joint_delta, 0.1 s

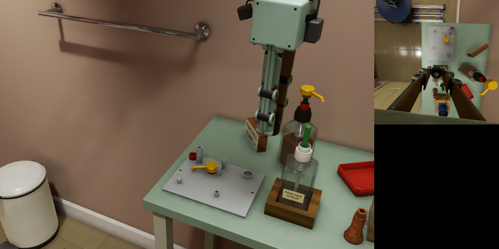R joints -41 50 69 0 63 -132, 748 629 231, -1 0 -100, 12 99 -1, 40. Torso joints 164. Camera 872 -13 600, -37 77 -52, 90 43 0

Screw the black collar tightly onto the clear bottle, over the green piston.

R509532398497566343490
